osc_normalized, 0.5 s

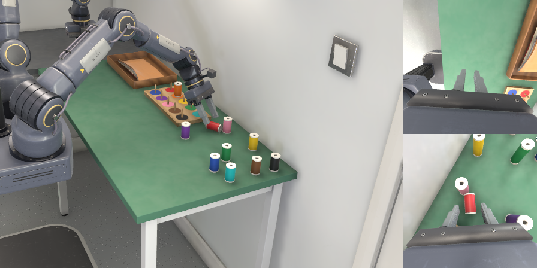R 654 -131 823, 27 -46 -85, -86 -51 0, 51. L 351 349 932, 0 0 -100, 100 0 0, 20. Base. Camera -162 -1472 1617, 44 76 -48, 88 -48 6

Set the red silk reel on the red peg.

[0.016, -0.028, -0.129, 0.000, 0.000, 0.000, 0.07, 0.000, 0.000, 0.000, 0.000, 0.000, 0.000, 0.64, 0.000, 0.000, 0.000]
